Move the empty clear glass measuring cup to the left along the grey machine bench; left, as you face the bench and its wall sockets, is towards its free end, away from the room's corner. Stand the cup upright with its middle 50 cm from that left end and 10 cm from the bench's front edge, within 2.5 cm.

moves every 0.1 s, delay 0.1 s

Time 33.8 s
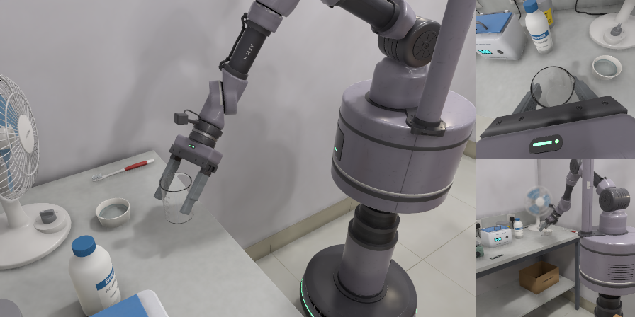C533 R468637405459572444419500559073e539523459

R526500462500494499500
R526501462500495499500
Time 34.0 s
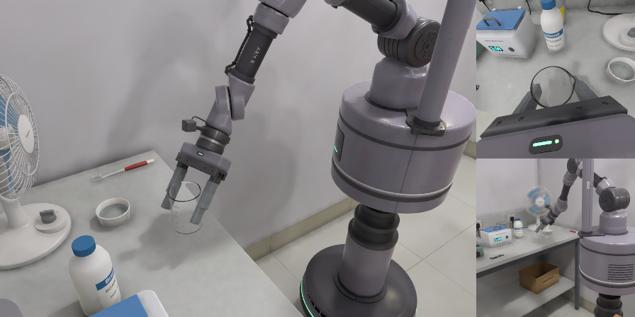C533 R474637396462572443417500555073e541523454

R525501462500495500500
R525501462499494500500
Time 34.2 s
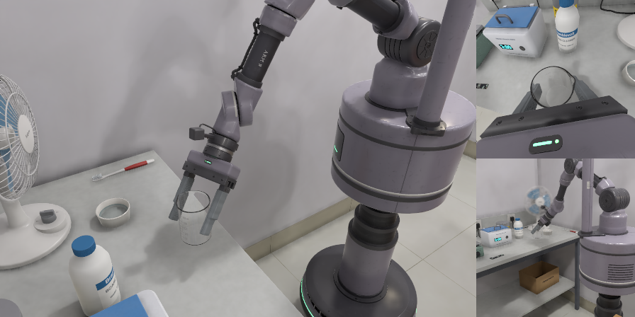C533 R479638388464573442415499552073e544523449

R525502461499495500500
R524503462500496500500
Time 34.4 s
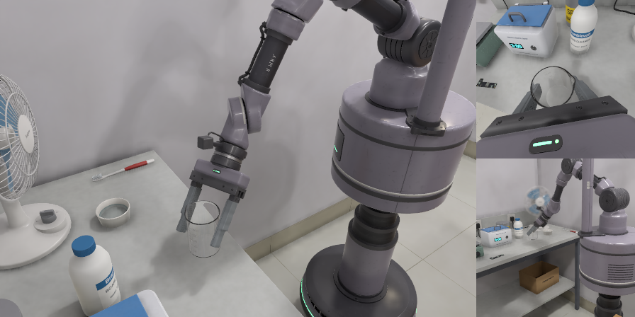C533 R485638379466572440413500549073e546523445

R522503464500496500500
R520504467499496500500
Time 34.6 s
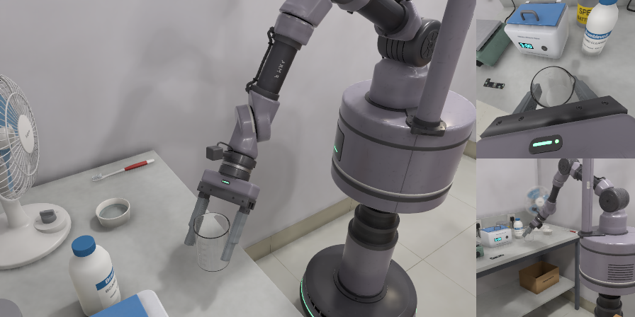C533 R490639371468572439411499546073e549524440

R518505470
R516507473500499500500
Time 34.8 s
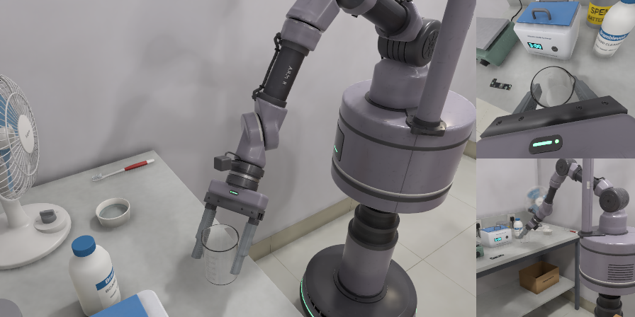C533 R494640365469572438411500545073e551526436

R514509477
R510512483
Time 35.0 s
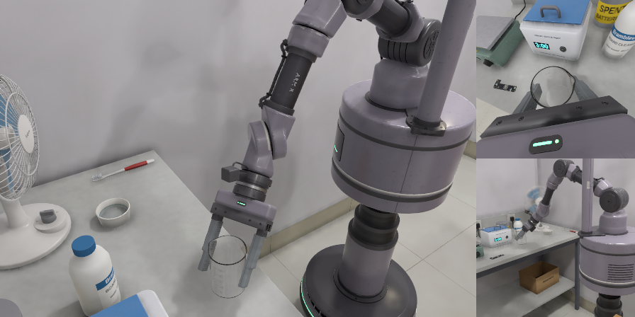C533 R497642359469572438410500544073e552528433

R506514489
R503514494
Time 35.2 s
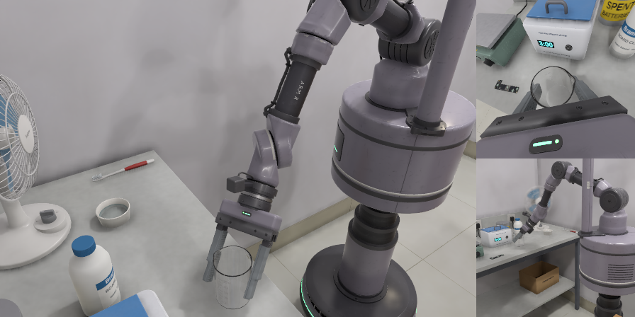C533 R499646357469572438410500544073e553531430

R501513498
R500510500
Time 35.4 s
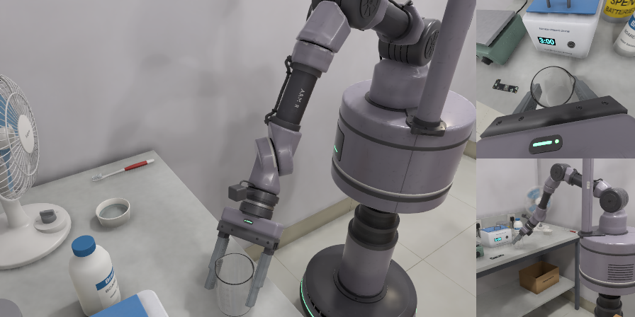C533 R499649356469572438410500544073e552533429

R500506500
R500503501
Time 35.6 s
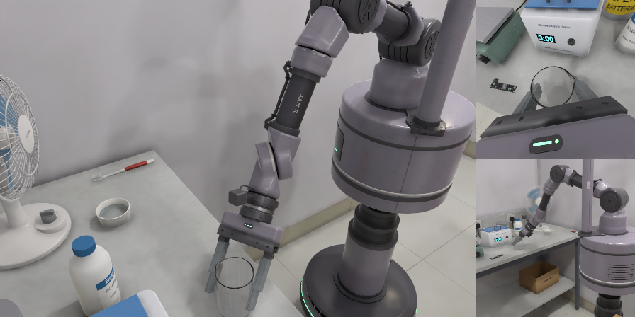C533 R499650356469572438410500544073e552534429

hold
hold
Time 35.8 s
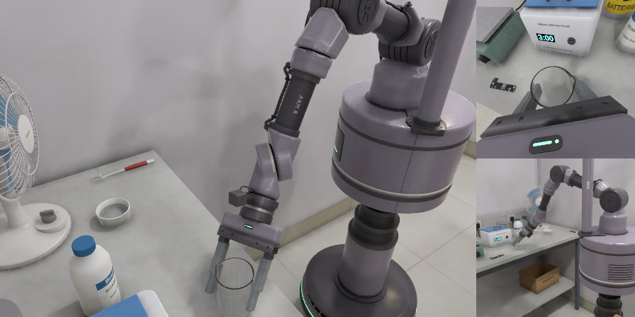C533 R499650356469572438410500544073e552534429

hold
R500501500500500500537
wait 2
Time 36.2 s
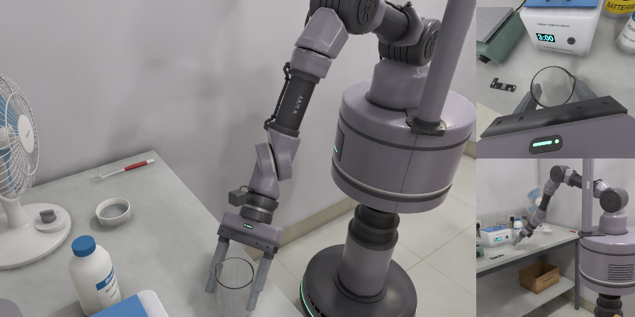C533 R499650356469572438410500544073e552534429

hold
hold
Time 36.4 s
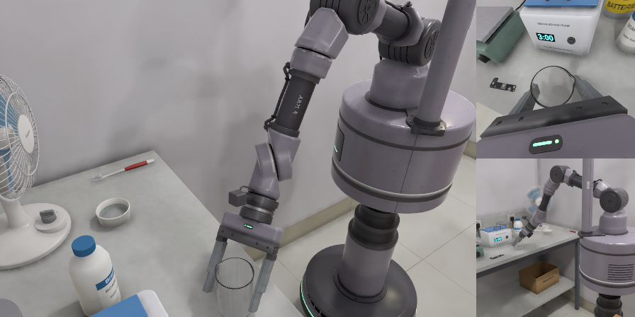C533 R499650356469572438410500544105e552535429

hold
R501497503
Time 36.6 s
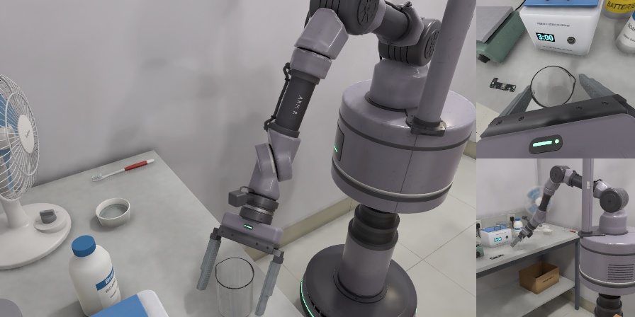C533 R499650356469572438410500544110e552535429

R503491507
R507483514
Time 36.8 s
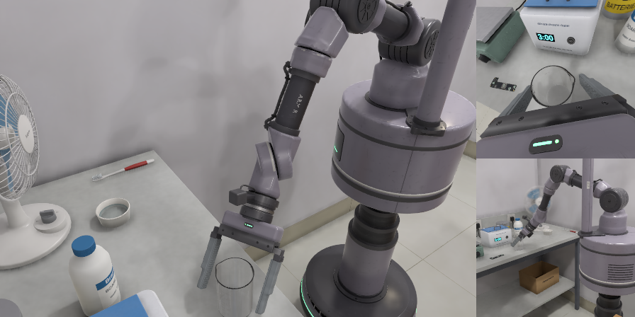C533 R500649358469572438410500544110e552532430

R510476520
R512470524
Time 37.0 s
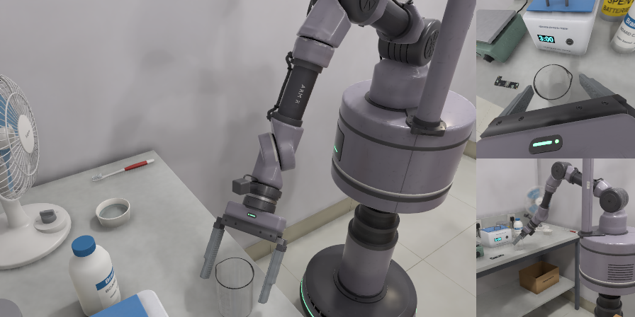C533 R501645361469572438410500544110e552530431

R514465527
R515463528
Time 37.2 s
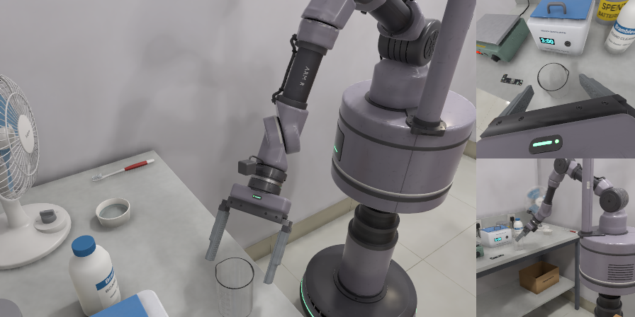C533 R504636368469572438410500545110e556518437

R515463528
R513467524
